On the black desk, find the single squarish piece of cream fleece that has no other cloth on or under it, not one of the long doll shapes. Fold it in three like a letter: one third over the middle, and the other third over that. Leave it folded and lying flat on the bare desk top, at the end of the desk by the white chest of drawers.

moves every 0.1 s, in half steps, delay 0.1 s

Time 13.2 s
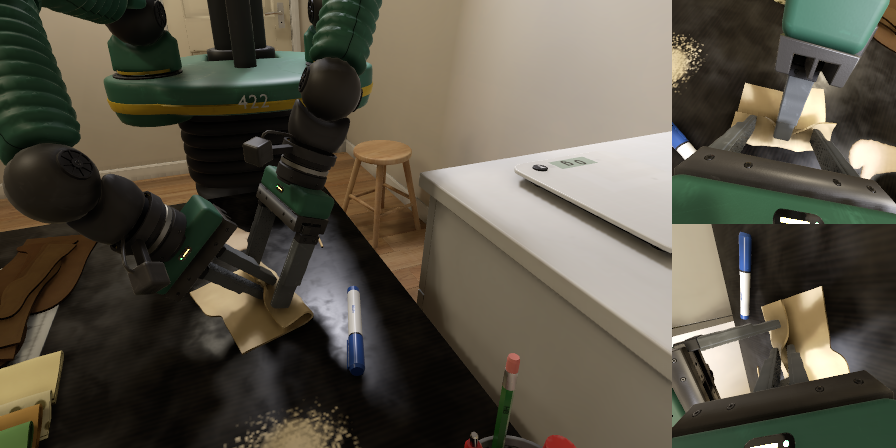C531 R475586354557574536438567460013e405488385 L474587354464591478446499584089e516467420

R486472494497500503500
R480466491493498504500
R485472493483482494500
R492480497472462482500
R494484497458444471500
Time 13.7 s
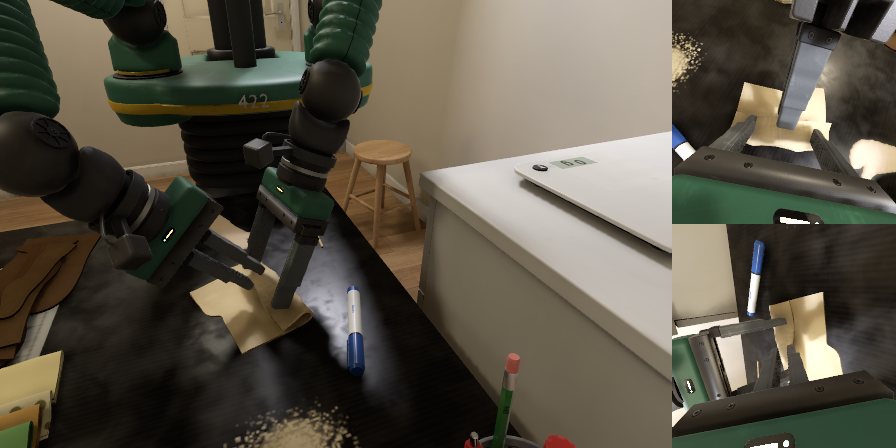C531 R471580352556576534447564445013e403484386 L474587355464591478446499584089e516467419

R493484496448432464500
R490484496444426459500
R490486496443424458500
R494496500441424459500
R500506503443426461500
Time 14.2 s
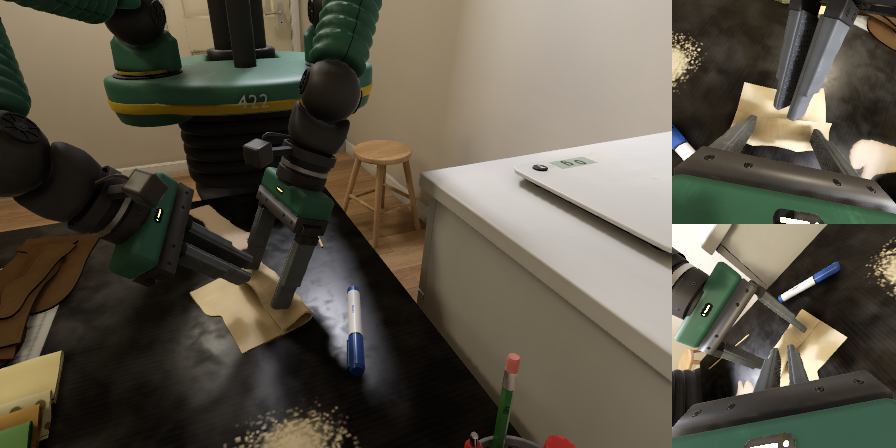C531 R469578351559572535509537408013e395487385 L474587355464591478446499584089e516467419

R504510504453436465500
R506512506464452474500
R508522509481474480500
R508532509497490486500
R508536506
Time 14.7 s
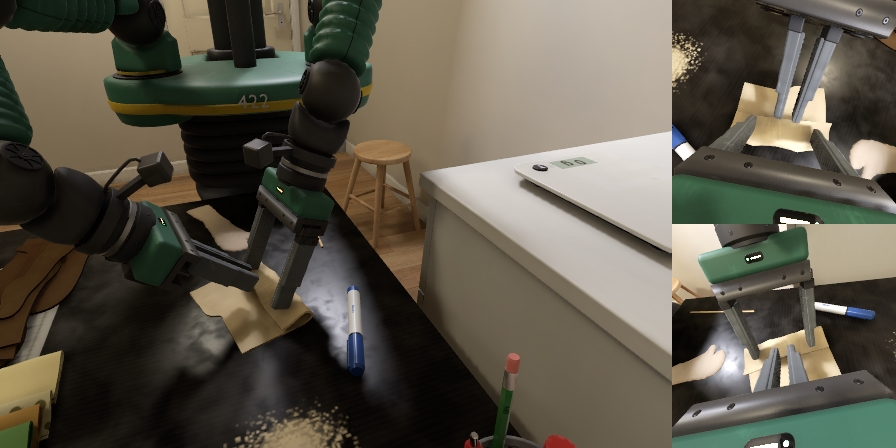C531 R471582352562568538553499415013e392497384 L474587355464591478446499584089e516467420

R504532504 L501496501501500499500
R503518503500502500500 L506486506506500492500
R501506504 L510476507510500482500
R500498503 L507478504507500485500
hold
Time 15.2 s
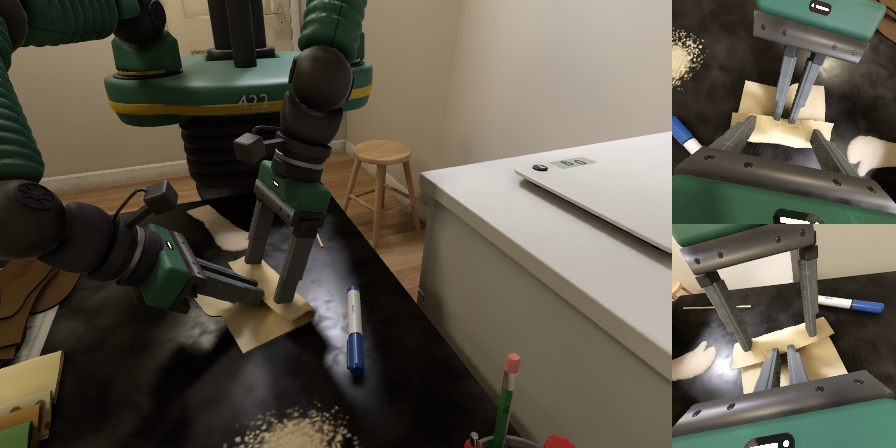C531 R471588352563567540553500415013e393503383 L475585355471594482446500584089e510464420

hold
hold
hold
R501498501500500500493 L503502500503496494500
R501498501500498500493 L503508497507490490500
